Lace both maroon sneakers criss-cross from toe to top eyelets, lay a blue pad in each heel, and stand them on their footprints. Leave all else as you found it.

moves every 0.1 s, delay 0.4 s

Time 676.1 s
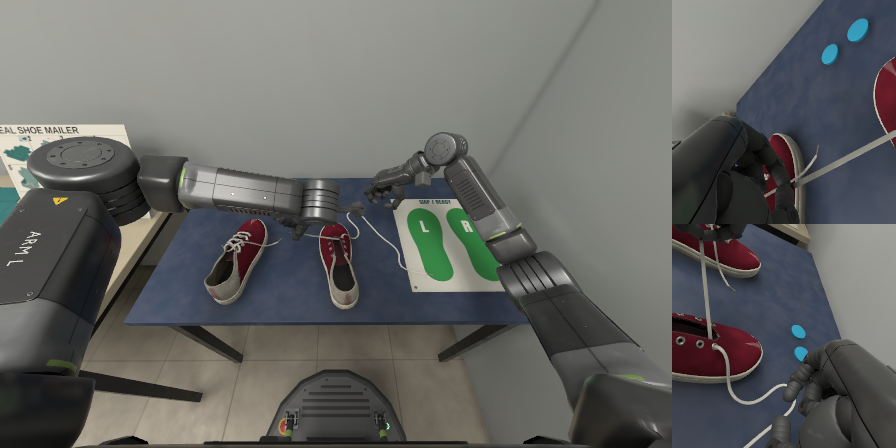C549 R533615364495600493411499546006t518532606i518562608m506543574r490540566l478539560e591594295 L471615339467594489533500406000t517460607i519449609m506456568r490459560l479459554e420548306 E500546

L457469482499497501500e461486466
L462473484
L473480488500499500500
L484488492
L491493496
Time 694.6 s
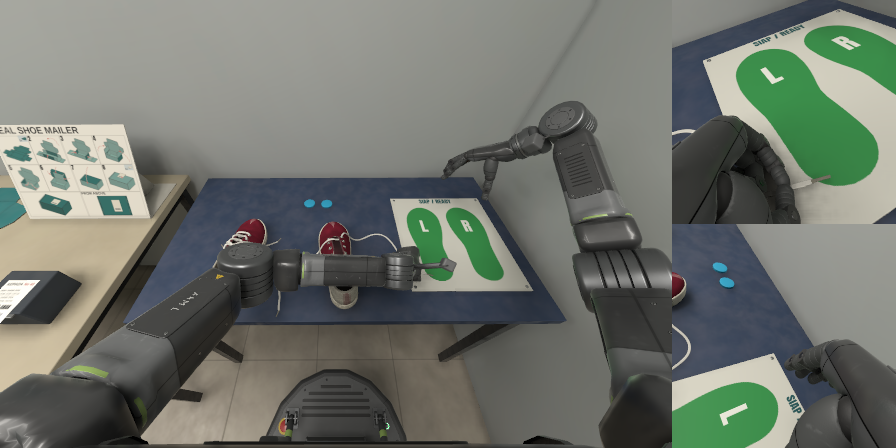C549 R589601373487599488434500575096t515488623i521606624m504607625r487607621l472604602e610580290 L562650332543590494486500401000t518461607i519449608m506456566r490459559l479460553e460596299 E500546

R493500498500499500500 L462477537506513515500r500500501
R483501496500498500500 L462477537506513515500m500500501l501500501
R469504494501495499500 L462476537506513515500r500500501
R456506492501493499500 L461476537506512515500r500500501
R449508491501492499500 L460478534506512514500
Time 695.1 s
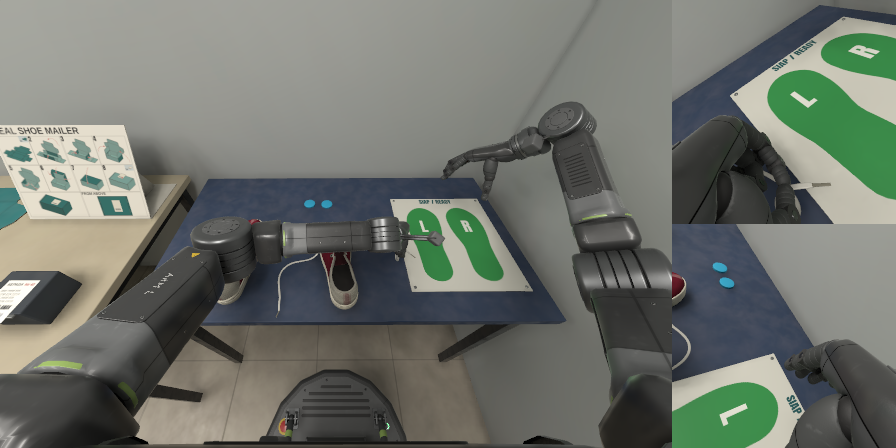C549 R589602373487599488434500575096t515488623i521606624m504607625r487607621l472604602e610580290 L548638345525597495471503404000t518461607i520449608m506456567r490458559l478459554e452585305 E500546

R446508491502492499500 L456480530505511513500e481476504
R445509491502492499500 L452483521504509510500e471480501
R444509490502492499500 L447486511503506506500e461485498
R445508490501492499500 L443490501502503503500m500500501e452490493
R446508490501491499500 L441492495
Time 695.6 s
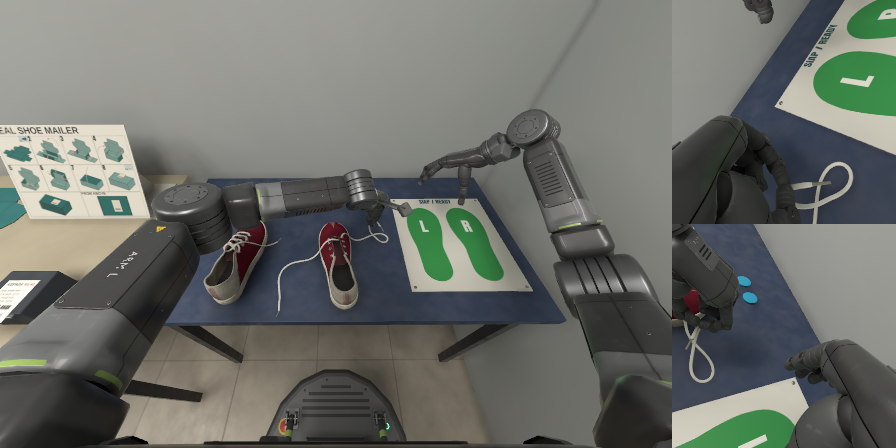C549 R571605369490599489427500568096t515488623i521606624m504607625r487607621l472604602e607585290 L528627363500600502450502413000t518461607i520449608m506456567r490458560l479459554e444570310 E500546

R445508490502491499500 L442497489
R446509491502492499500 L446503481
R449508491501492499500 L459509477i500504498
R454507492501493500500 L478514477t499496498m500500499
R464505494501495500500 L493513483t500496498i501505497r500500499
